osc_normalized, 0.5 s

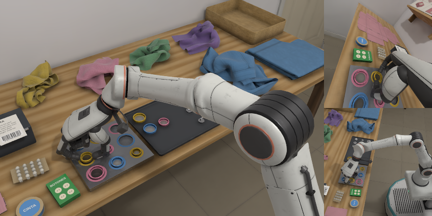R 708 70 797, 0 1 -100, 66 75 0, 17, tips 24 40 154, 24 93 156, 9 63 89, -14 61 80, -31 59 72. Camera 138 383 1529, 50 -57 -65, -74 -67 2

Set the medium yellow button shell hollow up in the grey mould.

[-0.001, -0.004, 0.026, 0.000, 0.000, 0.000, 0.68, -0.004, -0.038, 0.007, -0.004, 0.043, 0.007, 0.000, 0.000, 0.000, 0.000, 0.000, 0.000, 0.000, 0.000, 0.000]
